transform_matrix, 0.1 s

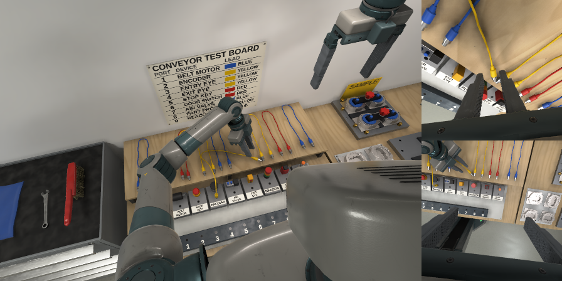R 444 -277 1448, 0 0 -100, 0 -100 0, 128. L 539 -105 1000, -23 -29 -93, 80 -60 0, 30. Base. Camera 78 122 1861, 54 -7 -84, -23 -97 -6
right matrix: 1.000 0.000 -0.002 0.444 0.000 -1.000 0.001 -0.277 -0.002 -0.001 -1.000 1.448; gripper: 0.128
left matrix: 0.556 0.800 -0.225 0.539 0.744 -0.600 -0.292 -0.105 -0.369 -0.005 -0.929 1.000; gripper: 0.030
base: 0.000 0.000 0.000

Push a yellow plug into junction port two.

right matrix: 1.000 0.000 -0.001 0.444 0.000 -1.000 0.001 -0.277 -0.001 -0.001 -1.000 1.448
left matrix: 0.546 0.808 -0.220 0.541 0.748 -0.588 -0.306 -0.108 -0.377 0.002 -0.926 0.998
